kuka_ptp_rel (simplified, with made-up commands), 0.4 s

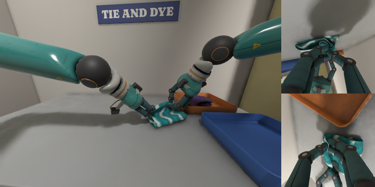R joints 94 59 -81 102 -113 48 43, 588 -90 46, 42 34 -84, -74 -41 -53, 0, tips 0 -9 147, 12 6 147, -12 6 148. L joints 85 56 -81 117 -152 41 127, 532 8 44, 55 -55 -63, 83 46 32, 0, tips 0 4 146, 12 -7 148, -12 1 145. Torso joints 428. Base. Head 6 17. Camera 195 9 208, 95 10 -29, 10 -99 0

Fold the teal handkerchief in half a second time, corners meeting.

R: PTP_REL {A1 0.88, A2 -2.76, A3 0.17, A4 -4.73, A5 3.61, A6 0.61, A7 -3.12}
L: PTP_REL {A1 0.82, A2 0.72, A3 -0.72, A4 -2.06, A5 1.89, A6 -2.96, A7 -1.84}
